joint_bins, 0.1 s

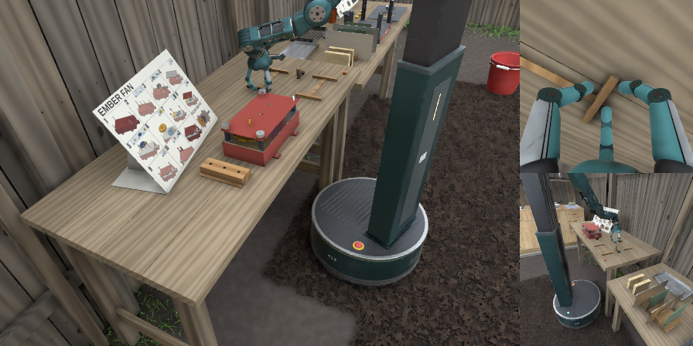R joints -41 32 45 -41 -96 -64, 452 212 841, 2 -8 -100, -31 95 -8, 45, tips 0 -31 152, 27 15 153, -27 16 152. Torso joints 797. Base. Camera -592 1151 1543, 59 -50 -64, -68 -73 -6

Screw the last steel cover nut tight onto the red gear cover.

128 129 127 128 128 128 78 128 128 128 128 128 128 128 128 128 128 128 128 128
